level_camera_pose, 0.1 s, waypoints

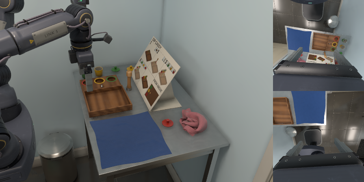R -170 485 785, 0 100 0, 37 0 -93, 110. L -243 399 1132, 0 100 0, -37 0 93, 110. Base. Camera 900, 1 56 83, 100 -2 0
R457621446500600500537500407110 L439600533500600500463500593110 B500500500

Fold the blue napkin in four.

R460622447500600500537500407110 L441601534500600500463500593110 B541507468
